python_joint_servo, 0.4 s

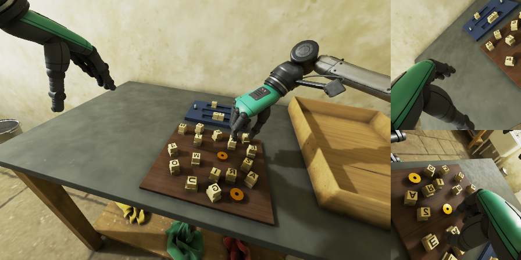R joints 126 59 -95 89 131 -82 -69, 559 -220 80, 3 1 -100, -14 99 0, 20, tips 16 22 124, 16 71 125, 7 43 74, -10 40 66, -22 39 60. L joints 152 52 -104 103 103 -68 24, 581 139 195, 0 0 -100, -88 48 0, 96, tips 15 12 123, 21 -106 124, 4 -106 125, -13 -107 122, -28 -104 102. Torso joints 78. Base. Head -10 14. Camera 260 -17 328, 79 -18 -58, -17 -98 7
right.servo_j([2.203, 1.035, -1.656, 1.547, 2.287, -1.430, -1.204])
right.gripper.move(0.020)
right.move_thumb(0.016, 0.022, 0.124)
right.move_index(0.016, 0.071, 0.125)
right.move_middle(0.007, 0.043, 0.074)
right.move_ring(-0.010, 0.040, 0.066)
right.move_little(-0.022, 0.039, 0.060)
left.servo_j([2.648, 0.903, -1.821, 1.797, 1.801, -1.181, 0.417])
left.gripper.move(0.096)
left.move_thumb(0.015, 0.012, 0.123)
left.move_index(0.021, -0.106, 0.124)
left.move_middle(0.004, -0.106, 0.125)
left.move_ring(-0.013, -0.107, 0.122)
left.move_little(-0.028, -0.104, 0.102)
torso.move(0.078)
base.move(0.000, 0.000, 0.000)
head.move(-0.182, 0.248)

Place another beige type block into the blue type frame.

right.servo_j([2.184, 0.977, -1.650, 1.548, 2.351, -1.693, -1.559])
right.move_middle(0.007, 0.044, 0.074)
right.move_little(-0.021, 0.039, 0.060)
left.servo_j([2.651, 0.902, -1.819, 1.795, 1.803, -1.184, 0.416])
torso.move(0.077)
